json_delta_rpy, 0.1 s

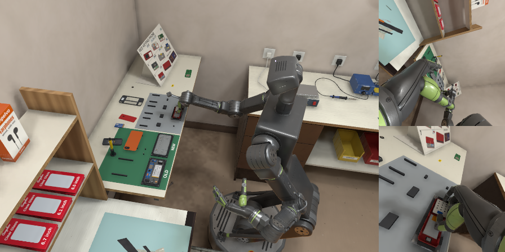R 626 -230 10, 24 6 -97, 28 -96 1, 23, tips 16 21 107, 17 73 108, 6 45 62, -10 42 56, -22 42 51. L 119 347 266, 57 -77 28, -81 -49 32, 96, tips 15 12 123, 21 -106 124, 4 -106 125, -13 -107 122, -28 -104 102. Base. Camera 19 984 1193, 29 -65 -70, -91 -42 2

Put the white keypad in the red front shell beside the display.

{"right": {"position": {"x": 0.4, "y": 0.4, "z": -0.3}, "rotation": {"roll": 0.2, "pitch": 0.1, "yaw": -0.5}, "grip": 0.09}}
